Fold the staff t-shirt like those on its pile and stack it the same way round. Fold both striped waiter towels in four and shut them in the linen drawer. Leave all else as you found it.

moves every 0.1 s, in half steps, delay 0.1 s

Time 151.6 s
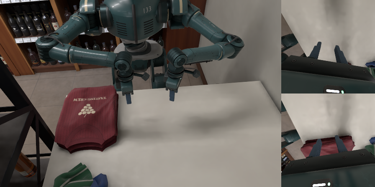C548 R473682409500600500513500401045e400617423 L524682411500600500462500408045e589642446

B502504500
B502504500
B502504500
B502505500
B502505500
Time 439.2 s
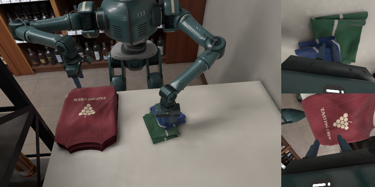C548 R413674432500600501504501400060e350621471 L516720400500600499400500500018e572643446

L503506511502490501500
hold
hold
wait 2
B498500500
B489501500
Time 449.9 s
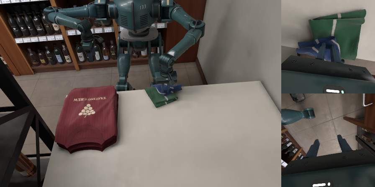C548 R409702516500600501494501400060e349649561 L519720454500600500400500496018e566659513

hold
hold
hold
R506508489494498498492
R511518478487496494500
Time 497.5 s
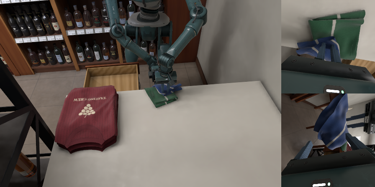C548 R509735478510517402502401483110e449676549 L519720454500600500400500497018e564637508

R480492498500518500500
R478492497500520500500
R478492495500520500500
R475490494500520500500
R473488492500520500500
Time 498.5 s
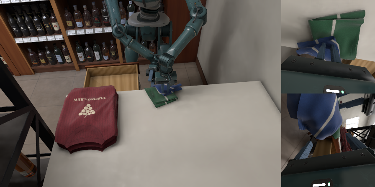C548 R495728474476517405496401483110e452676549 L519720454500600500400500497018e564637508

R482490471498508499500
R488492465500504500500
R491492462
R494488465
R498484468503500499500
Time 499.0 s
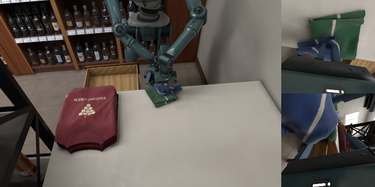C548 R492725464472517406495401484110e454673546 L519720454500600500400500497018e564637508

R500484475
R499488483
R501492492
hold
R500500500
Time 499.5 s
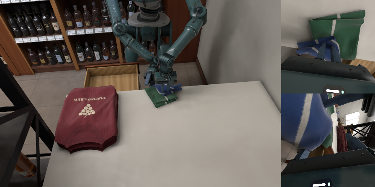C548 R492723460472518406495402483110e454671544 L519720454500600500400500497018e564637508

hold
R500500500502498501465
R501498503504496499500
R502496507504494499500
R503492511507490498500
R504488514509486499500
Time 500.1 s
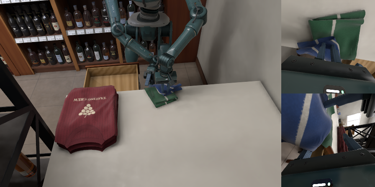C548 R492722462477522405495402479081e448671543 L519720454500600500400500497018e564637508

R507484511507484498500
R510484509504482499500
R510486507504482501500e464486487
R509486505502482501500
R511486506503482499500
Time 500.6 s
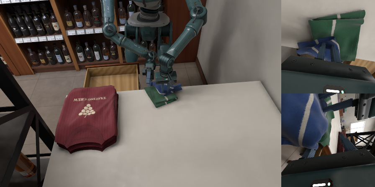C548 R494718464490526404498404474075e436669540 L519719454500600500400500497018e564637508

R513488506503482499500
R516492503502482501500
R518496502500482500500
R518498502500482500500
R520498502500482500500
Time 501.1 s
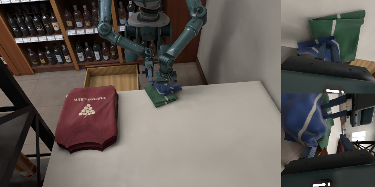C548 R499716465508528404502404472075e431666538 L519720454500600500400500497018e564637508

R520500502500482500500
R520500502500482500500
R521498500500482500500
R521498500500480500500
R522500503500480500500
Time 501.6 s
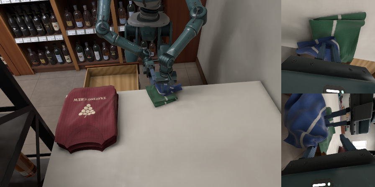C548 R504716465523528407507404473075e429664537 L519720454500600500400500497018e564637508

R523500501500482500500
R525500502500482500500
R525500502500482500500
R525500502500482500500
R525500502500482500500
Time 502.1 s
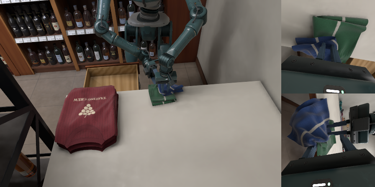C548 R510716466539528412511404475075e428662535 L519720454500600500400500497018e564637508

R521500500500486500500
R515500500500490500500
R508500501500494500500
R502500501
hold
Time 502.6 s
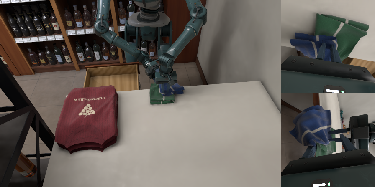C548 R514716466547528416514404476075e429661534 L519720454500600500400500497018e564637508

hold
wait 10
R500504500500502500525
R500508500499506497500
R500512500497512497500
R500516500497514497500
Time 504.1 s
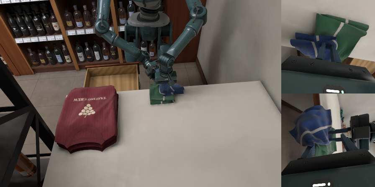C548 R514717466545527415512404476089e431663536 L519720454500600500400500497018e564637508

R499520502497516497500
R499520504494516498500
R497522510496516499500
R496526511496516499500
R496526513496514499500
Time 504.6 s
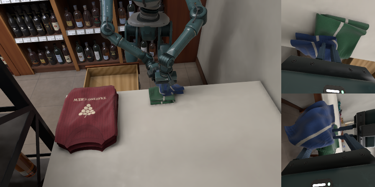C548 R514722467532523408507403478100e438669541 L519720454500600500400500497018e564637508

R497524516496514499500
R498522518498514499500
R502518521498512499500
R501514523496510499500
R502514526498508499500
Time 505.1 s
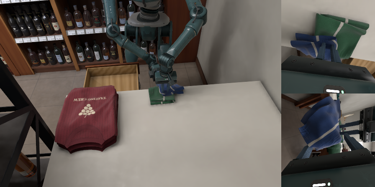C548 R513729473520519404504402481100e445674546 L519720454500600500400500497018e564637508

R502514526498508499500
R502512526498510499500
R502512521498508499500
R500508515498506499500
hold
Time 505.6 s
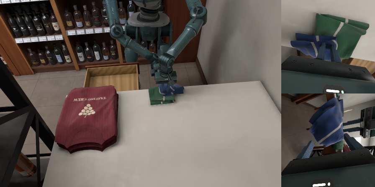C548 R514732479514518403502402483100e449677550 L519720454500600500400500497018e564637508

hold
hold
R500500500
hold
hold
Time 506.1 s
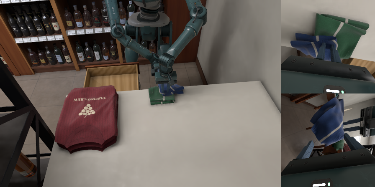C548 R514732480513517402502402483100e449678551 L519720454500600500400500497018e564637508

hold
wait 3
R498500499
R496500499 L496500499 B500501500
R492500499 L492500499 B499503500
R490500499 L487500500 B499506500
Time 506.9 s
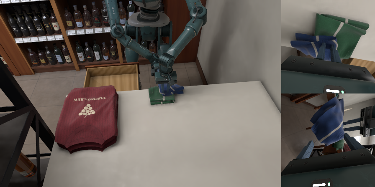C548 R513732480513517402502402483100e448678551 L519719454500600500400500497018e564637508

R487500500 L485500501 B499508500
R484500499 L481502500 B499509500
R477500499 L480502498 B498510500
R475500500 L475500498 B498511500
R473502500 L473500500 B498513501
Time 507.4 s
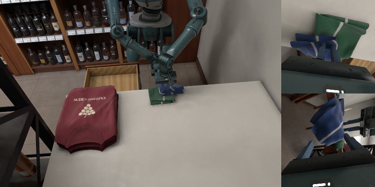C548 R513732480513517402502402483100e448678550 L518719454500600500400500497018e564637508

R473500500 L471502499 B498514501
R469500499 L471502499 B498515500
R469500499 L468500500 B498515500
R469500499 L466500500 B498516500
R467500498 L466500500 B498516500
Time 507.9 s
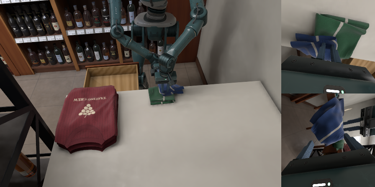C548 R514732480513517402502402483100e448677549 L518720454500600500400500496018e564638508

R466500500 L467500498 B497516500
R466502500e475492494 L469502499 B497516501
R468502500e477492495 L468500500 B498515501
R471500497 L471500499 B498514500
R471500497 L473502498 B498513500
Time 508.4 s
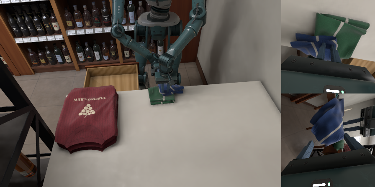C548 R514732480513517402502402483100e450675549 L519720454500600500400500496018e563639509

R475500500 L475500498 B498513500
R479500500 L477500499 B498511500
R482500498 L481502500 B499509500
R484500499 L483502501 B499508501
R487500500 L487502500 B499507501
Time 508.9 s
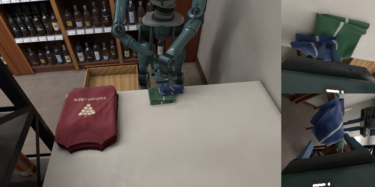C548 R513732480513517402502402483100e451674549 L519719454500600499400500496018e561640512

R492500499 L492500499 B499504500
B500502500
hold
hold
R500500500
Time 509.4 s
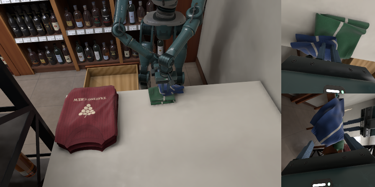C548 R514732479514517402502402483100e451674549 L519720454500600499400500496018e560640512

hold
hold
hold
hold
hold
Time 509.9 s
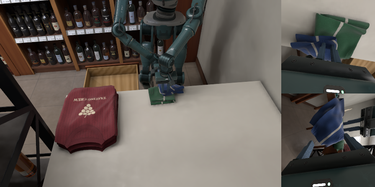C548 R514732479514517402502402483100e451674549 L519719454500600499400500496018e560640512

R500498500 L500498500
Re492506498 Le511504493
Re487514496 Le518508491
Re483518493 Le523512488
Re482520492 Le523514488
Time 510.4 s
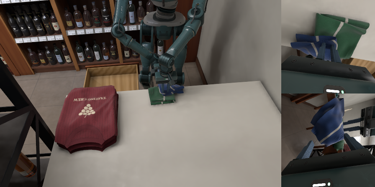C548 R514732479514517402502402483100e449676548 L519719454500600499400500496018e563641511

Re481522494 Le520516490
R500500500e485520495 Le515514492
R500500500e489516494 L500500500e510510495
Re493510496 L500502500e506506495
hold
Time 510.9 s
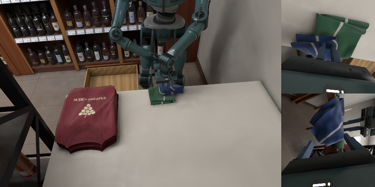C548 R514732479513517402502402483100e445681547 L519719454500600499400500496018e567644509

hold
hold
hold
hold
hold
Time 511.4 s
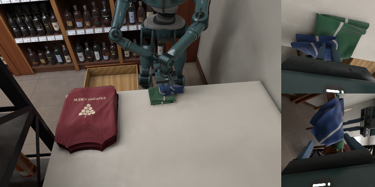C548 R514732479513517402502402483100e445681547 L519719454500600499400500496018e567644509

hold
hold
hold
hold
hold
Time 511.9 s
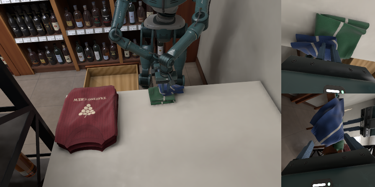C548 R514732479514517402502402483100e445681547 L519719454500600499400500496018e567644509

hold
hold
hold
R500502500498502499510
R502506501494506500500
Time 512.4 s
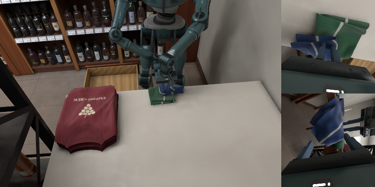C548 R514732479512516402501401484109e445681547 L519719454500600499400500496018e567644509

R504510499492510499500
R504512499489514501500
R504512499489514501500
R506512502489514501500
R504512499488516498500
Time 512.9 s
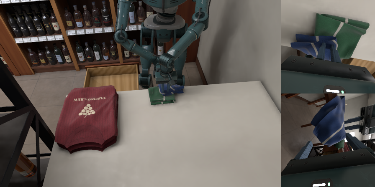C548 R515735479502507400501400493110e455687549 L519719454500600499400500496018e567644509

R504512501490514499500
R504510501492512499500
R502506501494508500500
hold
hold
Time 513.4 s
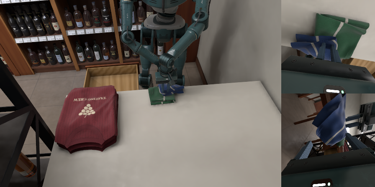C548 R516737480493500400500400500110e464690552 L519719454500600499400500496018e567644509

hold
R501498496496502501500
R500494494491502501500
R499490489487502502500
R498488487485502501500
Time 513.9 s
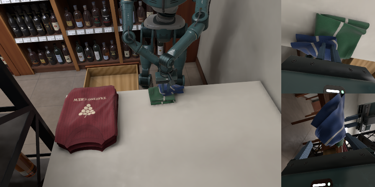C548 R516736478491494401501400506110e467690552 L519719454500600499400500496018e567644509

R499488485483502501500
R499488485485502501500
R500488481487502500500
R499490477491500501500
R498492474493500502500
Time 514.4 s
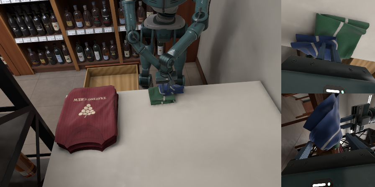C548 R516733474490481402502402519110e473690552 L519719454500600499400500496018e567644509

R498492474494500500500
R498490474
R498490474498500499500
R496492473
R498494474
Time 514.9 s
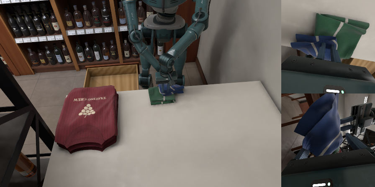C548 R515730466491478403502403522110e478688550 L519719454500600499400500496018e567644509

R498492472
R500492475
R499486483
R501482492
R500480500
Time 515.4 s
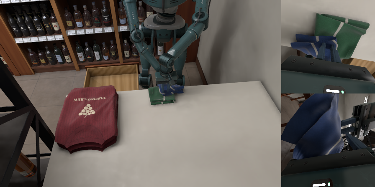C548 R515727461490478403502402522110e478686548 L519719454500600499400500496018e567644509

R499478508502498501500
R502476513504496501500
R501478515506496500500
R501480515509494499500
R500480515509494499500
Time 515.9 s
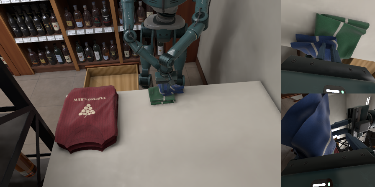C548 R515721464493483402501401517110e465685545 L519719454500600499400500496018e567644509

R502480513510494501500
R502480513513492500500
R501482509511494499500
R502488507506496500500
R503494505
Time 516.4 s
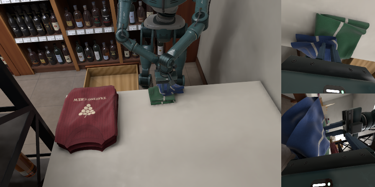C548 R515716467498492400500400508110e456682543 L519719454500600499400500496018e567644509

R499498502
R500500500500500500500
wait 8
R500500500502500501492
R500502500
R498504499504498499500
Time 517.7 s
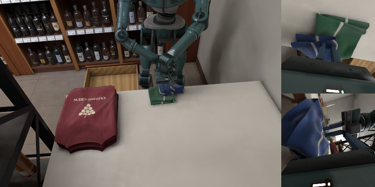C548 R515716467499493400500400507105e455682543 L519719454500600499400500496018e567644509

R500504500504498499492
R500502500504498499500
R502504501504498499492
R500504500506500502500
R500504500506500502492
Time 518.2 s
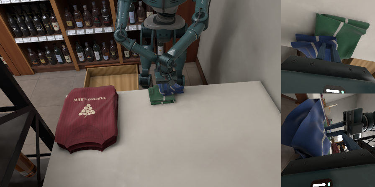C548 R515717467500497400500400503086e454681543 L519719454500600499400500496018e567644509

R500504500504498499500
R500504500503498499492
hold
R500500500500500500492
hold
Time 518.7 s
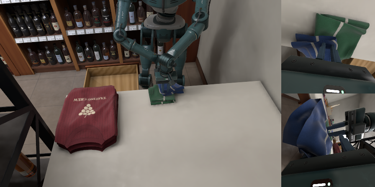C548 R515718467501500400500400500066e453681543 L519719454500600499400500496018e567644509

R500500500500500500492
hold
R500500500500500500492
hold
R500500500500500500492
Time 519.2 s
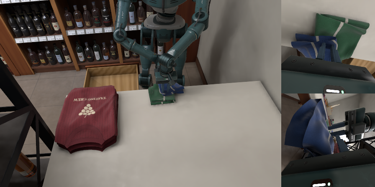C548 R515718467501500400500400500046e453681543 L519719454500600499400500496018e567644509

hold
R500500500500500500492
hold
R500500500500500500492
hold
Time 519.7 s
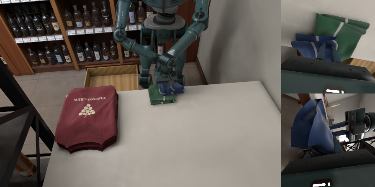C548 R515718467501500400500400500023e453681543 L519719454500600499400500496018e567644509

R500500500500500500492
hold
R500500500500500500493
hold
R500500500500500500495
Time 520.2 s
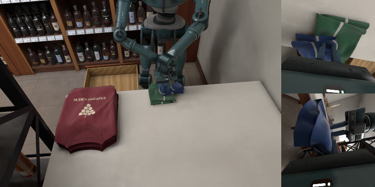C548 R515718468501500400500400500013e453681543 L519719454500600499400500496018e567644509

hold
R500500500500500500495
hold
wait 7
L500484500
L503468499
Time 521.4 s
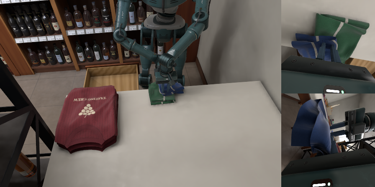C548 R515718468501500400500400500012e453681543 L519718454500600500400500496018e568644508

L503448497
L503434497
L513430498
L523436499
L540446498
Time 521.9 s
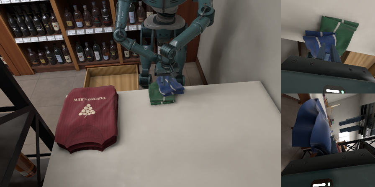C548 R515718468501500400500400500012e453681543 L522702453500600499400500496018e575635506

L552454495
L558456495
L558458497
L558460497
L559462498
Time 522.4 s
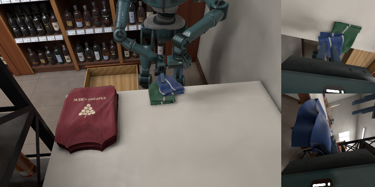C548 R515718468501500400500400500012e453681543 L538689452500600499400500496018e590628505

L563466499
L566472502
L568476505
L567478507
L567480507
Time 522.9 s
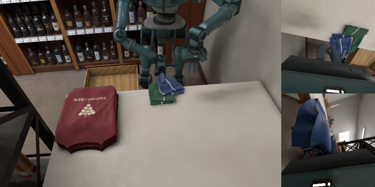C548 R515718468501500400500400500012e453681543 L555682453500600499400500496018e606624509

L565480506
L554484507
L539488504
L520494502
hold
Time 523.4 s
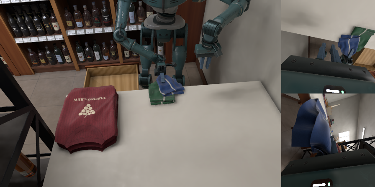C548 R515718468501500400500400500012e453681543 L567679454500600500400500496018e615623512

hold
hold
R501494498504496501500
R501488498508492501500e476480488
R499480497515486500500
R499474497516484503500
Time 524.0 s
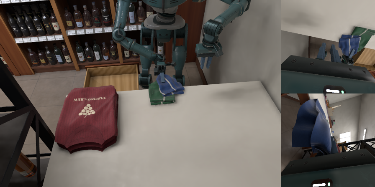C548 R515716467507506400501400494012e448677541 L567679454500600500400500496018e615623512

R500470500518482504500
R502470501518480502500
R500470500518480502500e458444480
R500472500518480504500e467432473
R502472501517480505500e471424472
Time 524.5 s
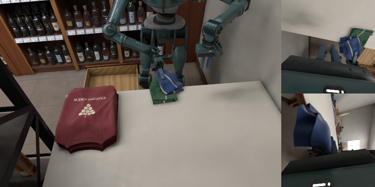C548 R515708467522521405505402479012e437664537 L567679454500600500400500496018e615622512

R502474501517480507500e477422474
R502474501517480507500e481418475
R502474501517480507500e486416477
R502472501517480507500e491414481
R502472501517480507500e497412484
